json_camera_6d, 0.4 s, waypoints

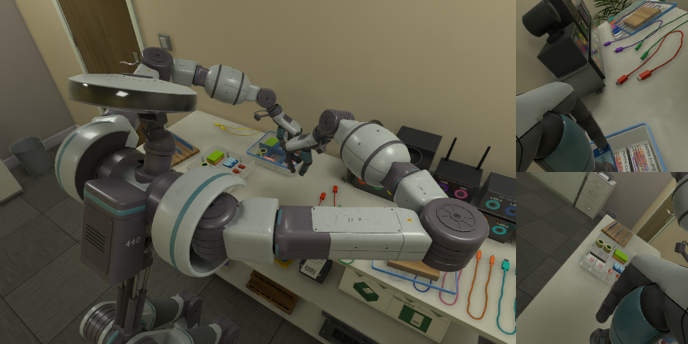R 143 -8 1137, 5 76 65, -82 -34 46, 2, tips 21 42 153, 24 74 155, 9 54 93. L 143 -107 1409, 6 76 65, -93 -20 32, 12, tips 21 -35 153, 24 -79 155, 9 -55 79. Base. Camera 943, -5 -76 -65
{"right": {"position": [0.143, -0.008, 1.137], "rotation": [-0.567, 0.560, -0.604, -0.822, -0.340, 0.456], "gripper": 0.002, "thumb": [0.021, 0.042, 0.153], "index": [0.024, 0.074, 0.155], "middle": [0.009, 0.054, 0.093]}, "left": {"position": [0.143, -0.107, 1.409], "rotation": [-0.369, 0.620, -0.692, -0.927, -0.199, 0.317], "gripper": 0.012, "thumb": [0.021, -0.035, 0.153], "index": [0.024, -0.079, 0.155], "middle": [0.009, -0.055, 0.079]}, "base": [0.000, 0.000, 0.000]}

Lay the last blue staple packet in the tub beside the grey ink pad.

{"right": {"position": [0.143, -0.009, 1.137], "rotation": [-0.568, 0.561, -0.603, -0.822, -0.340, 0.457], "gripper": 0.002, "thumb": [0.021, 0.041, 0.153], "index": [0.024, 0.075, 0.155], "middle": [0.009, 0.054, 0.093]}, "left": {"position": [-0.003, -0.097, 1.407], "rotation": [-0.472, 0.588, -0.657, -0.880, -0.267, 0.393], "gripper": 0.000, "thumb": [0.022, -0.045, 0.151], "index": [0.025, -0.069, 0.152], "middle": [0.009, -0.055, 0.079]}, "base": [0.000, 0.000, 0.000]}
